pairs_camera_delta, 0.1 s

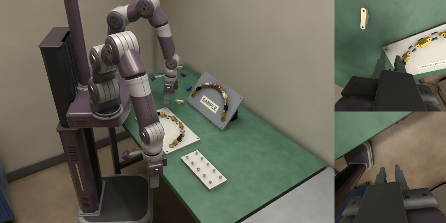R -50 247 1025, -1 81 59, 26 57 -78, 26. L -4 -58 1499, -13 81 57, -3 58 -82, 26. Base. Camera 1753, 1 -81 -59

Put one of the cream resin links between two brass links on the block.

R: position x=+0 y=+0 z=+0 rotation rx=-0.1 ry=+0.0 rz=+0.0 | L: position x=+42 y=-25 z=+36 rotation rx=+0.6 ry=+6.4 rz=-0.6 | base forward=+0 left=+0 turn_left=+0.0
